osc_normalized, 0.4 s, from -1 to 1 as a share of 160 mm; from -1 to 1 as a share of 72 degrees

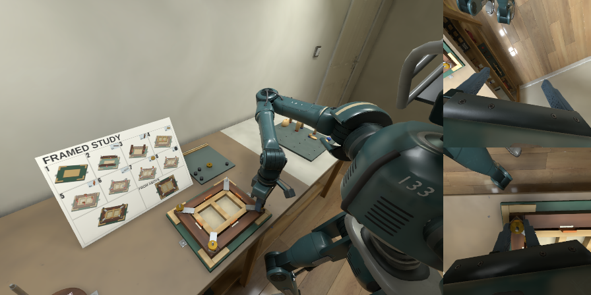R 292 -168 862, 0 0 -100, 61 79 0, 27. L 348 290 1056, 0 0 -100, 0 100 0, 110. Base. Camera 482 296 1432, -6 -82 -57, -100 3 6

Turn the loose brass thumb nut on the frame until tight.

[0.000, 0.000, 0.000, 0.001, 0.000, -0.694, 0.73, 0.000, 0.000, 0.000, 0.000, 0.000, 0.000, -1.00, 0.000, 0.000, 0.000]
